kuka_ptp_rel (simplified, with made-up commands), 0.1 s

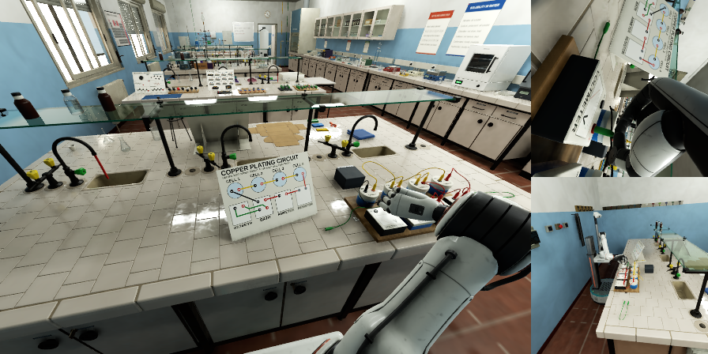R joints 67 39 88 49 91 138, 552 -507 1011, 84 -30 -45, 36 93 6, 0, tips 25 58 154, 27 74 157, 9 64 89, -14 61 79, -31 59 73. Torso joints 516. Base. Camera 27 138 1599, 80 -15 -58, -18 -98 0

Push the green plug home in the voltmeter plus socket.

SET_thumb({thumb_x -0.5, thumb_y -6.5, thumb_z 1.5})
SET_index({index_x -1.2, index_y 7.4, index_z 1.9})
SET_middle({middle_x -0.5, middle_y -0.5, middle_z 4.0})
SET_ring({ring_x 0.6, ring_y -0.8, ring_z 4.1})
SET_little({little_x 0.2, little_y -1.5, little_z 3.9})
